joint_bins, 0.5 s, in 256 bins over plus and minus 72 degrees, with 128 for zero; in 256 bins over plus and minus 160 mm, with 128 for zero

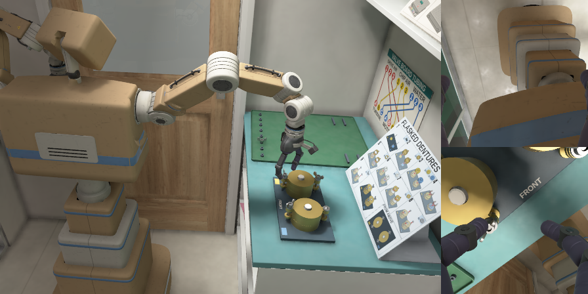R joints 32 143 -87 80 -54 50 -91, -69 -711 138, 0 0 -100, -74 67 0, 52, tips 0 -35 146, 0 34 147. L joints 139 19 -80 140 -65 45 -45, 185 130 172, 0 0 -100, 0 -100 0, 126, tips 0 75 146, 0 -74 147. Torso joints 433. Base. Camera -1046 -526 895, 82 3 -57, 7 -100 4

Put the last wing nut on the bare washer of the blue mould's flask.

123 122 165 145 115 115 182 106 128 128 128 128 128 128 128 128 128 128 128 128 128 255 128 128 128 128 128 128 128 128 128 128
